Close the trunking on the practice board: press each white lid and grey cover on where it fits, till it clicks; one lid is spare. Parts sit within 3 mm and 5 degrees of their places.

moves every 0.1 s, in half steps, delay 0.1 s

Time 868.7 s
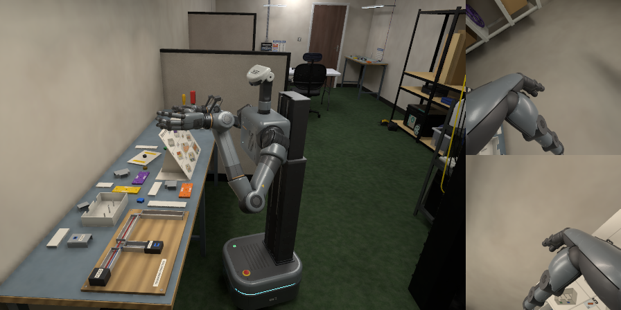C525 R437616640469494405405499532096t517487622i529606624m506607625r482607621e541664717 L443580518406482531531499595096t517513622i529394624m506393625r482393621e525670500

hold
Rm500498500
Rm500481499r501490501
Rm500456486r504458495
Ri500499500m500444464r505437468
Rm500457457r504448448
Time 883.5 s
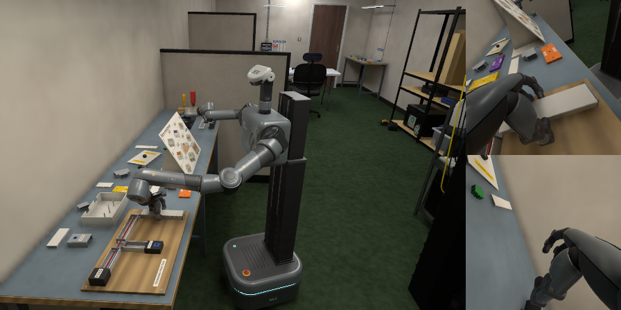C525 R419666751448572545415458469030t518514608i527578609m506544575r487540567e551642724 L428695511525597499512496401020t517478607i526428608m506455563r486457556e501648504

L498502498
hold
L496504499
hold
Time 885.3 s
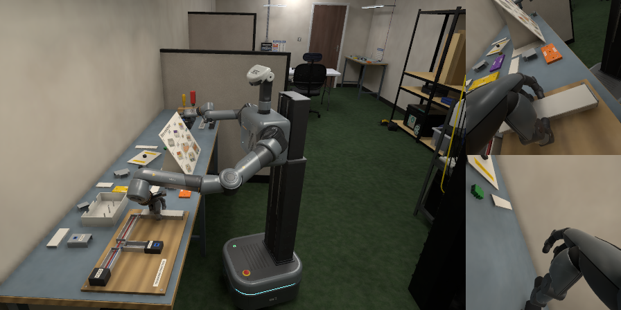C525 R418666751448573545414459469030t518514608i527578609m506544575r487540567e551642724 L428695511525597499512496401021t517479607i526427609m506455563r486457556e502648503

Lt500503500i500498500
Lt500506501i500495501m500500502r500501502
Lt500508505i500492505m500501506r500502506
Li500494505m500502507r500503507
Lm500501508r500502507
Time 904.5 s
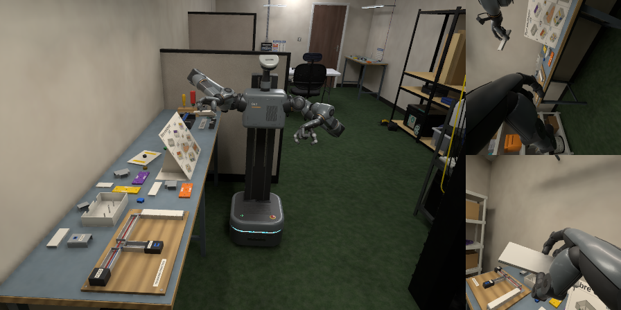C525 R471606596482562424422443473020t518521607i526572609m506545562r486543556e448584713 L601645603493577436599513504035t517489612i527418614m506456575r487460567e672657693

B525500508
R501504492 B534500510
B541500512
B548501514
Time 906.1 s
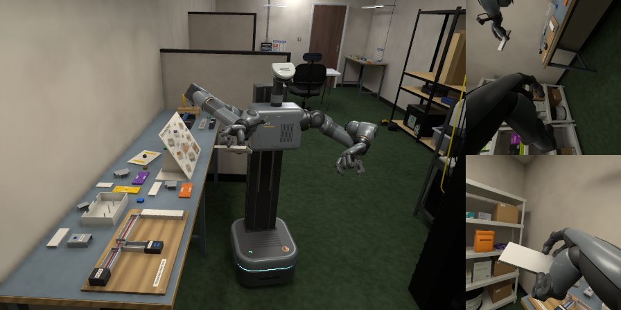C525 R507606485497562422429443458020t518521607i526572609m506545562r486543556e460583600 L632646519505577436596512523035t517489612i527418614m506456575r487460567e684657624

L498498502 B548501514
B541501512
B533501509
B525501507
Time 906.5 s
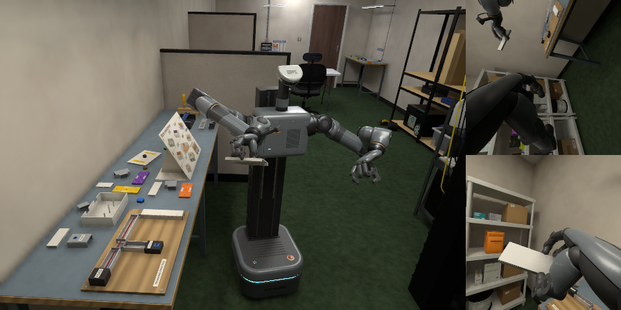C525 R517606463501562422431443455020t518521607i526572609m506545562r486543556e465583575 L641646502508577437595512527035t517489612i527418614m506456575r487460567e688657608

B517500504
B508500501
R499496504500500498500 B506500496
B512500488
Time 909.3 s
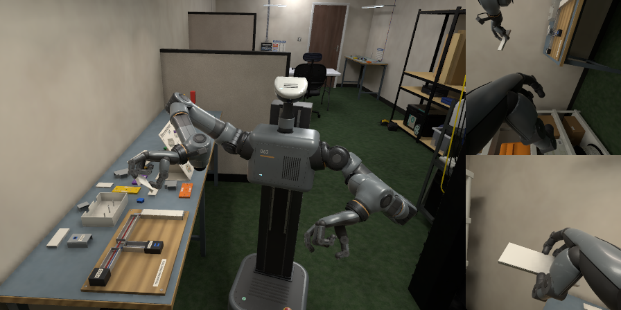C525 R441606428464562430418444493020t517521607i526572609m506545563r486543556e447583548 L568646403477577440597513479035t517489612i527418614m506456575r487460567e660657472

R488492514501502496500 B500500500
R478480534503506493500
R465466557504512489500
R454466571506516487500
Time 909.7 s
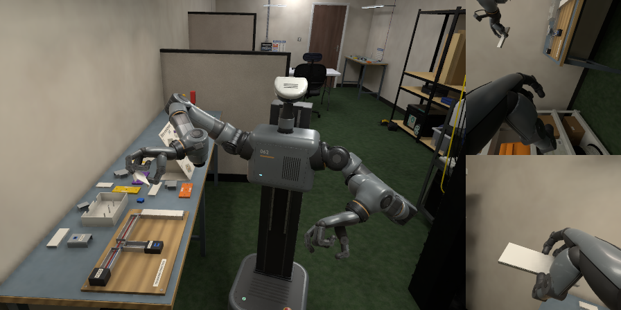C525 R437603433464564433416447495020t517521607i526571609m506545563r486543556e446585551 L568646403477577440597513479035t517489612i527418614m506456575r487460567e660657472

R445496579508518486500t501511498i499489496
R443536581508520486500t502514497i499487495
R445566579508520488500t502516495i499484493
R448582576508520490500t503518494i499482492
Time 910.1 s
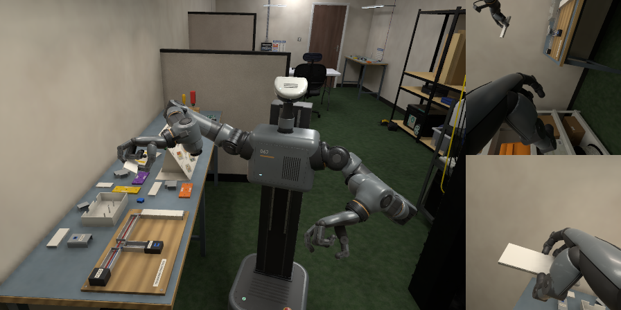C525 R426605450462571441411455504020t517522607i526571609m506545563r486543556e441595563 L568646403477577440597513479035t517489612i527418614m506456575r487460567e660657472

R452590571506518489500t503520493i498480491
R455594567506516489500t504522492i499479489
R456596562508516486500e501550542
R457602558509514482500e506544544
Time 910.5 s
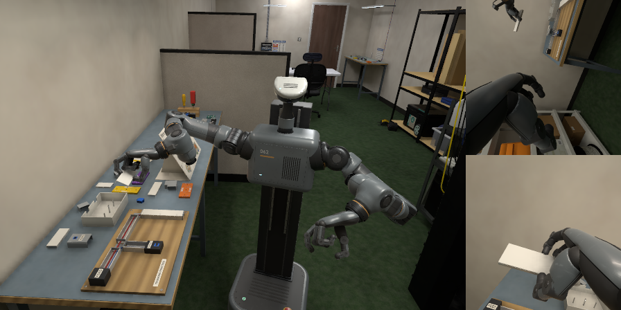C525 R415625466461577449408463514020t517522607i526571609m506545563r486543556e438610573 L568646403477577440597513479035t517489612i527418614m506456575r487460567e660657472

R463604553510512478500e507540541
R466606549512510476500e508532535
R467608544512510474500e508524525
R469610542511508472500e508522523
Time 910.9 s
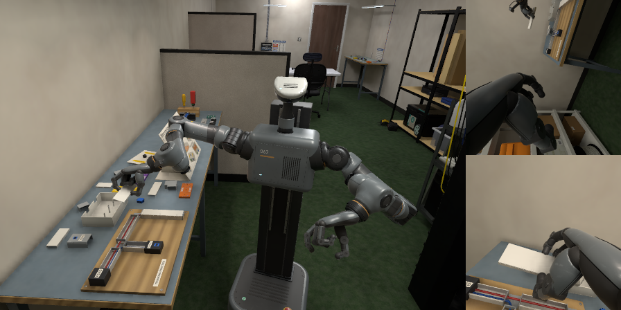C525 R407648477471586458405477519020t517522607i526571609m506545563r486543556e440618582 L568646403477577440597513479035t517489612i527418614m506456575r487460567e660657472

R470612540513506471500e506516513
R472612535513506471500e502506510
R475606531512506476500e498498502
R480596526509504480500e497494496
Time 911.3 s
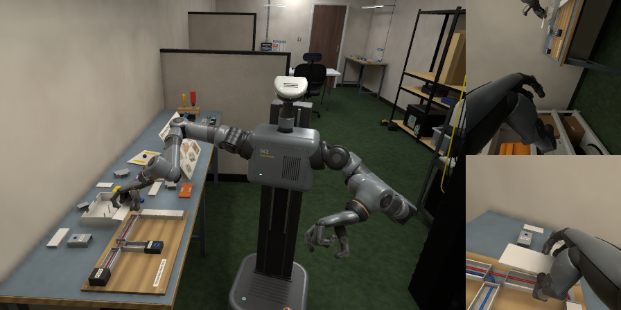C525 R401673485488594468403496523020t517522607i526571609m506545563r486543556e441622585 L568646403477577440597512479035t517489612i527418614m506456575r487460567e660657473

R487574519506502487500
R492552512505502491500
R495526507
hold
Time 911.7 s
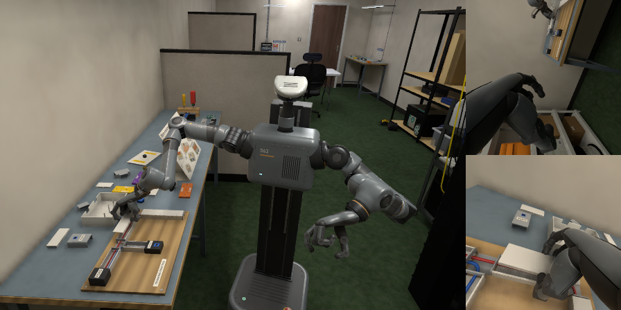C525 R399688489497596472403504525020t517522607i526571609m506545563r486543556e440620584 L568646403477577440597512479035t517489612i527418614m506456575r487460567e660657473

hold
hold
R507504495498498498500
R510508490495494497500
R510510490494494499500
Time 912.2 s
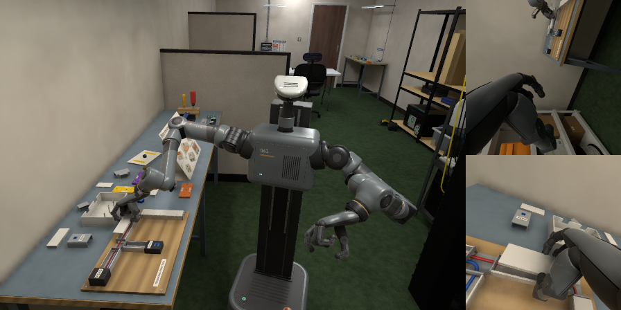C525 R399688488498596471403505524020t517522607i526571609m506545563r486543556e440621584 L568646403477577440597513479035t517489612i527418614m506456575r487460567e660657473

R507512493496496499500
R505510495498498498500
R502506498
R500502500498498500500
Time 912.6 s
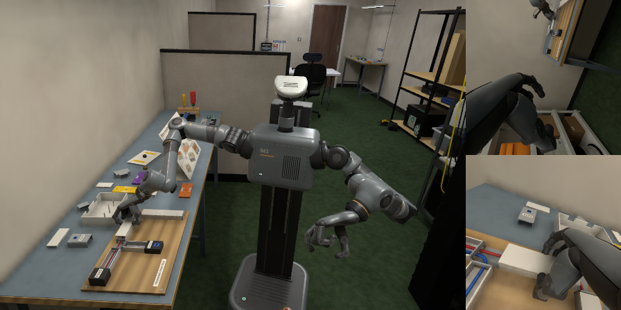C525 R401691486500595469402507521020t517522607i526571609m506545563r486543556e440621584 L568646403477577440597512479035t517489612i527418614m506456575r487460567e660657473

R500500500
R500500500500500500500
hold
hold
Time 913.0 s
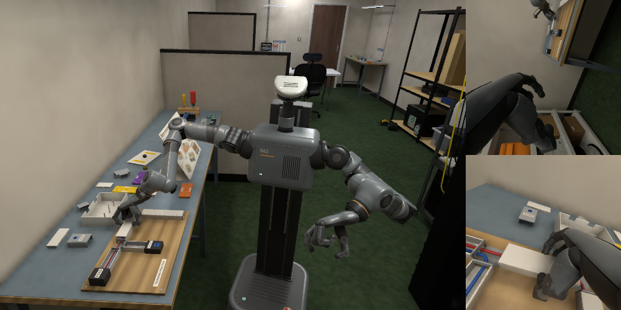C525 R401691486500595468402507520020t517522607i526571609m506545563r486543556e440622584 L568646403477577440597512479035t517489612i527418614m506456575r487460567e660657473

hold
R500500502
R500502502
R500506500e499494496
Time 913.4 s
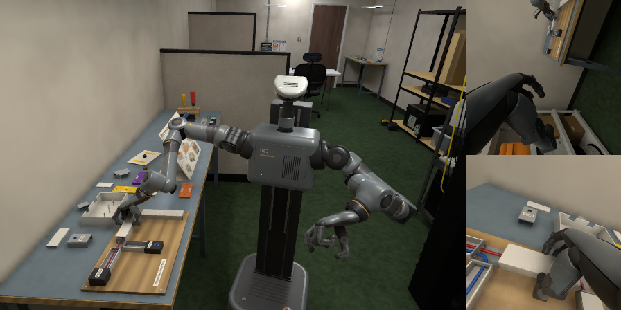C525 R401691486500595468402507520020t517522607i526571609m506545563r486543556e440622584 L568646403477577440597512479035t517489612i527418614m506456575r487460567e660657473

R500508500e499492492
R500510500e499496492
R500510500e499492494
R500512502e499496492
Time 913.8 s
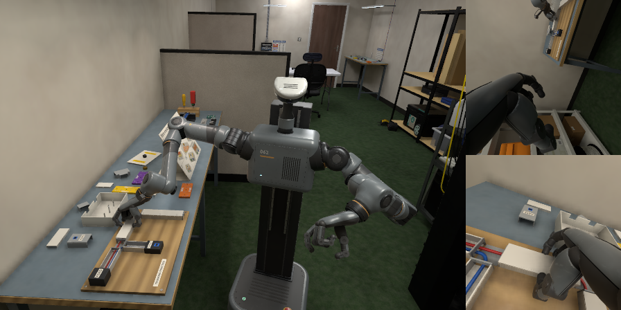C525 R401693486500595468402507520020t517522607i526571609m506545563r486543556e440620583 L568646403477577440597513479035t517489612i527418614m506456575r487460567e660657472

R500510500t505519494i499481491
R500514500t504518494i498482492
R500518500t505520494i499480491
R500522500t505523493i498479490
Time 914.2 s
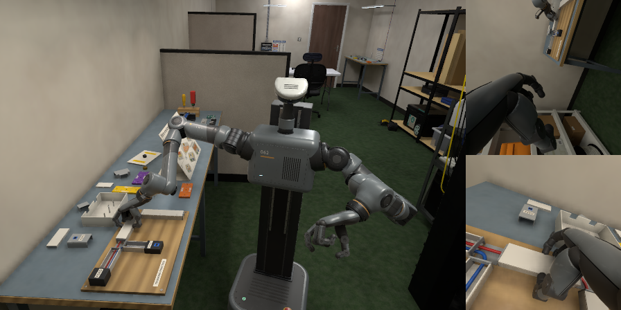C525 R401694486499595468402506520020t517521607i526571608m506545563r486543556e440620582 L569645403477577440597513479035t517489612i527418614m506456575r487460567e660657472

R500526502
R500528502t502523493
R498532502
R498536502
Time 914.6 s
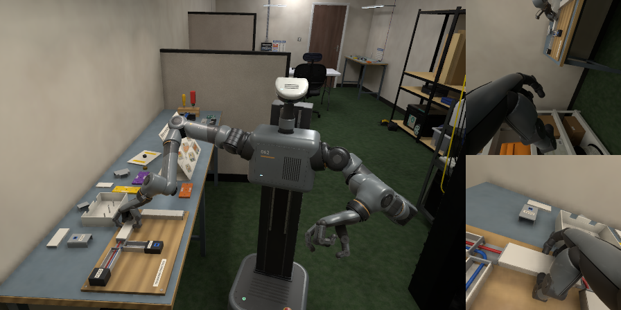C525 R401694486499595468402505520020t517521607i526571608m506545563r486543556e440619582 L569645403477577440597513478035t517489612i527418614m506456575r487460567e660658472

R500540500
R498544502
R493508497500500498500
hold
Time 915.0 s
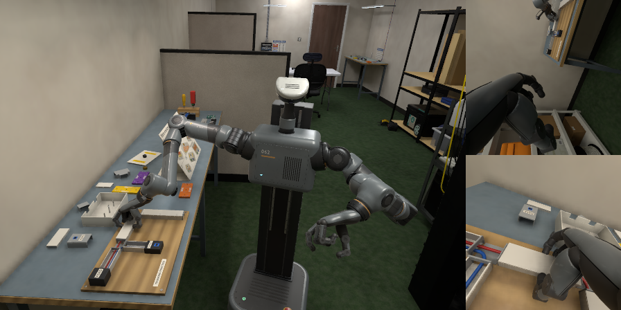C525 R401694486498595468402505520020t517521607i526571608m506545563r486543556e439618581 L569645403476576440597513478035t517489612i527418614m506456575r487460567e660658472

hold
R495508497
hold
R496508499 L495502497
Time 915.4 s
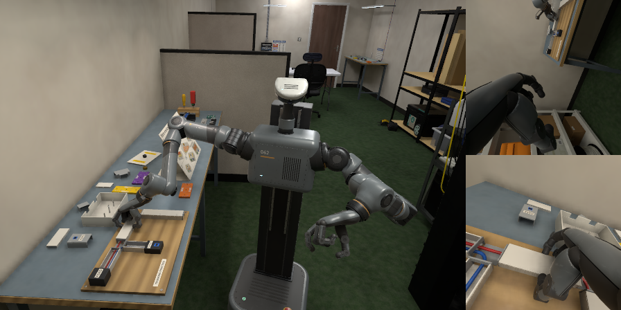C525 R401694486499595468402506520020t515521607i526570608m506545563r486543556e439620582 L569645403477577440597513479035t517489612i527418614m506456575r487460567e660658472

R498504498500500500500
hold
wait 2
R498502498500500500500
hold
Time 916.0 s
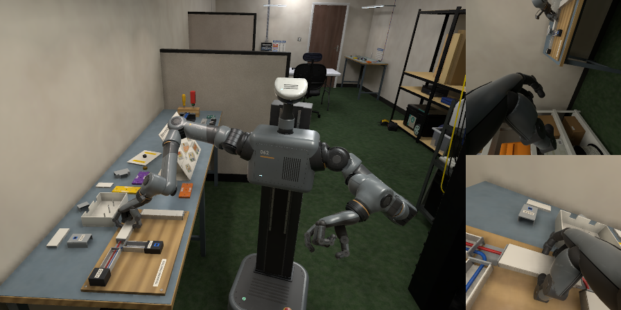C525 R401694486499595468402506521020t515521607i526570609m506545563r486543556e440620582 L568646403477577440597513479035t517489612i527418614m506456575r487460567e660658472

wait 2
Rt504521493i498482491
Rt502510498i499491497
Rt500499500i500500501
Ri500501500
Rt500498500i500502500
Rt500498500i500502500
R500502500t500496500i500504500
Rt502494503i501506501m500499505r500498503
Rm500500506r500498504
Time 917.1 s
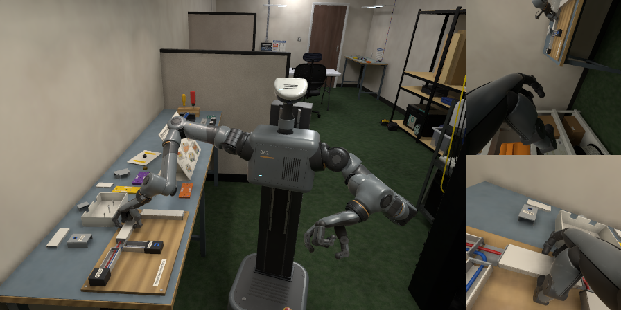C525 R400694486499595468402506521025t515517607i526573609m506545563r486543556e440620582 L568646403477577440597513479035t517489612i527418614m506456575r487460567e660658472

Rt502498501m500500506r500499508
Rm500500506r500499507
R496486501500498500500m500500505r500499507
R492468501m500499504r500500508
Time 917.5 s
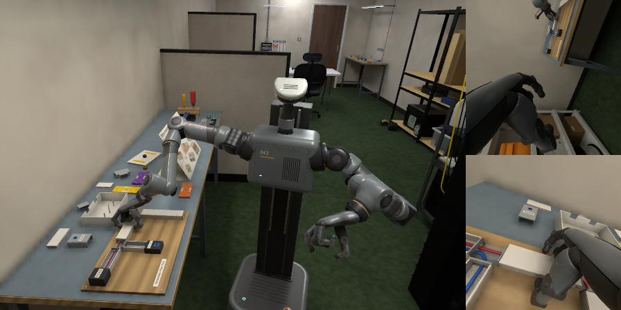C525 R401694486499595468402506521031t517513609i527578610m506544570r487541563e440620582 L568646403477577440597513479035t517489612i527418614m506456575r487460567e660658472

R482446511501508506500r500500504
R470432526503518516500r500501500
R458426536501526528500m500500501r500500497
R446428540497530539500e506496509
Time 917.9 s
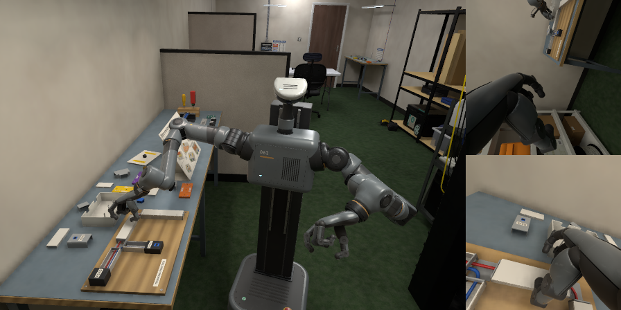C525 R396683489492595469404500526031t517514609i527578610m506543574r487541569e441623586 L568646403477577440597513479035t517489612i527418614m506456575r487460567e660658472

R440430541493532544500e504500510
R440432541492532546500e501518508
R437438548489534544500
R433444558489536541500
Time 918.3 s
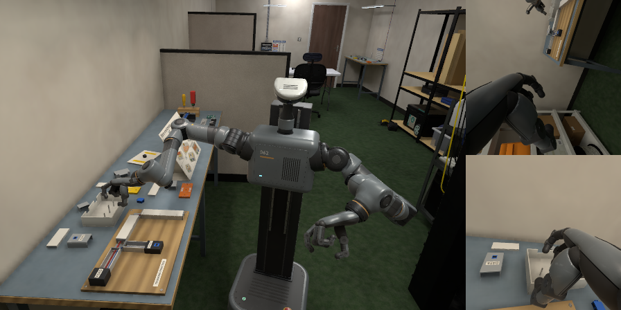C525 R383668498457586472416474549031t517514609i527578610m506544575r487540567e442625588 L568646403477577440597513479035t517489612i527418614m506456575r487460567e660658472

R429452571485538533500
R427462584484538525500e504512511
R429474594483538517500e509516515
R432484599482540511500e508518513
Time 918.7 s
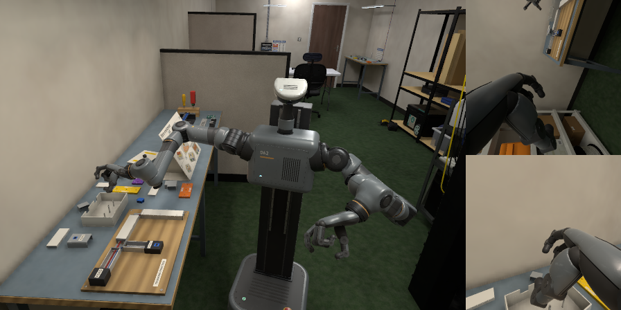C525 R366657514432570479441464572031t517514609i527578610m506544575r487540567e443628590 L568646403477577440597513479035t517489612i527418614m506456575r487460567e660658472

R434494601480540503500e505520507
R439504604481538497500e505520507
R445514603482538491500e502518502
R448524607479540485500e499516496
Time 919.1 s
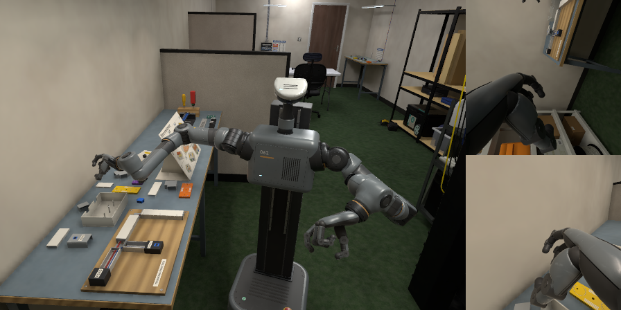C525 R352655536426566491466474590031t517514609i527578610m506544575r487540567e445632593 L568646403477577440597513479035t517489612i527418614m506456575r487460567e660658472

R455538601478540477500
R464552598478538469500
R477566587481536461500
R485576578484534456500e479500459
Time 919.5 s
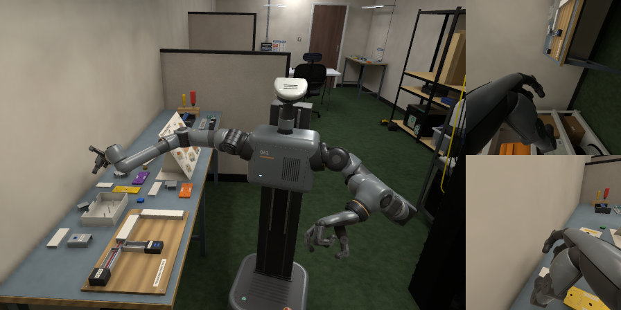C525 R342664559437577500491493599031t517514609i527578610m506544575r487540567e444636591 L568646403477577440597513479035t517489612i527418614m506456575r487460567e660658472

R491580566487530458500e475494452
R494576558489526461500e473498440
R496566545493520471500e477510439
R497550529497514482500e485516448
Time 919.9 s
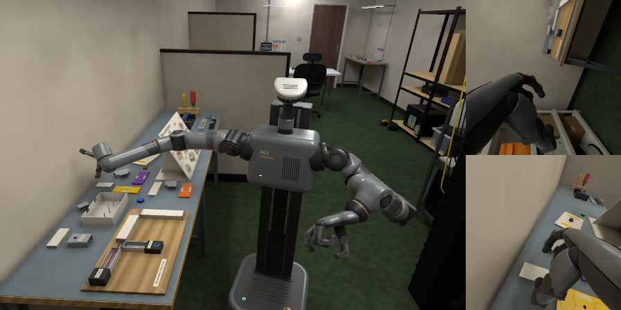C525 R340683574465594502513503599031t517514609i527578610m506544575r487540567e439636580 L568646403477577440597513479035t517489612i527418614m506456575r487460567e660658472

R500532514e491512473
R501510504500502498500
R500500502
hold
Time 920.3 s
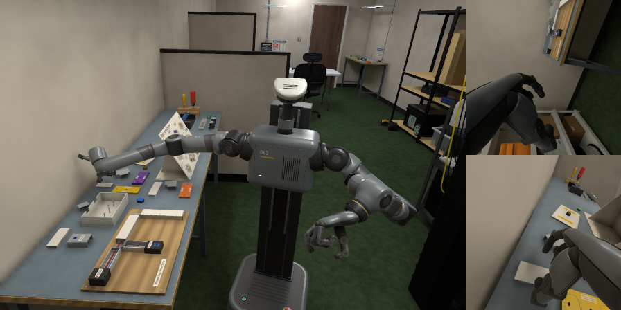C525 R340690578473596502519503598031t517514609i527578610m506544575r487540567e437639573 L568646403477577440597512479035t517489612i527418614m506456575r487460567e660658472

hold
R498510498
R498520498500498502500
R498530498
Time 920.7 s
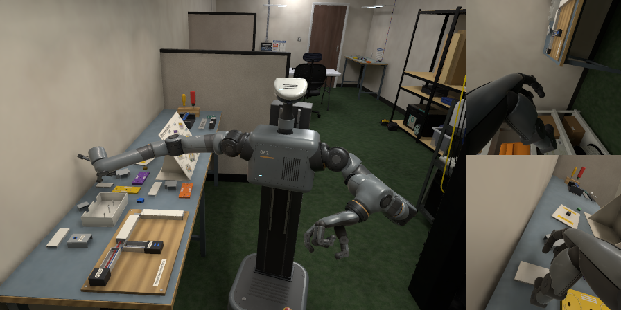C525 R340691578473596502519504598031t517514609i527578610m506544575r487540567e437639572 L568646403477577440597513479035t517489612i527418614m506456575r487460567e660658472

R498538498500498502500
R498540498
R498536498
R500526498
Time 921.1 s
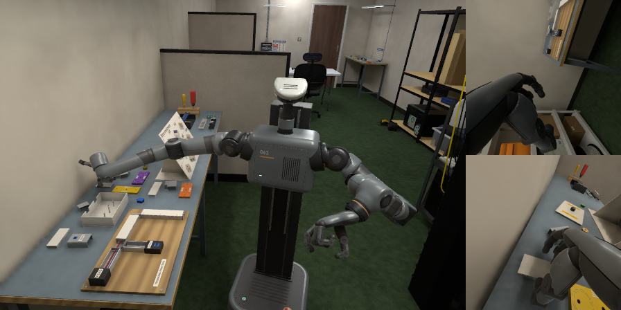C525 R339699577472596502518504598031t517514609i527578610m506544575r487540567e437643570 L568646403477577440597512479035t517489612i527418614m506456575r487460567e660658472

R500518500
hold
R500508502
hold
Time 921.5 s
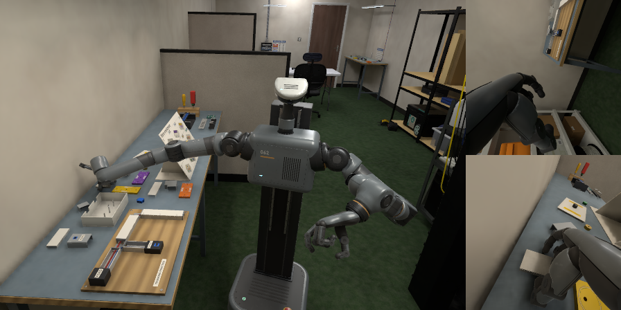C525 R339702577471596501518504598030t517514608i527578610m506544575r487540567e437645568 L568646403477577440597513479035t517489612i527418614m506456575r487460567e660658472

hold
Rt500504499i500496499
Rt500510499i499491499
Rt500512499i499489499
Rt500504500i500499499
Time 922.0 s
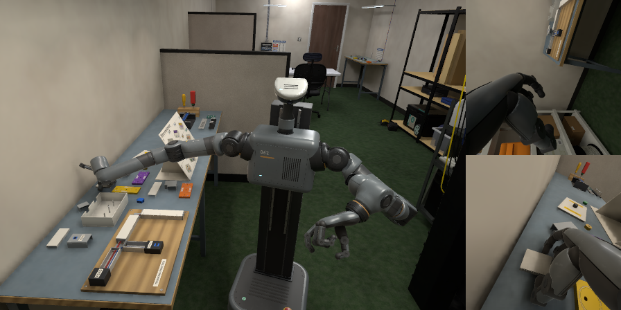C525 R339702577471596501518504598025t517517607i527575609m506544575r487540567e437645569 L568646403477577440597513479035t517489612i527418614m506456575r487460567e660658472

Rt501506499i500494497m500500498r500500498
Rt501514496i499486493m500500497r500500497
Rt502521493i498480490
Ri499481492m500500497r500500497
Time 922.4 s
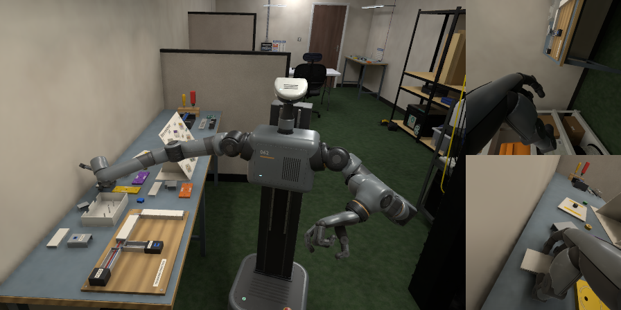C525 R339702577471596501518504598020t517521607i526571608m506544573r487540565e437645568 L568646403477577440597513479035t517489612i527418614m506456575r487460567e660658472

Rt502522493i498479491m500500497r500500497
Rm500500497
Rm500500497r500500497
Rm500500497
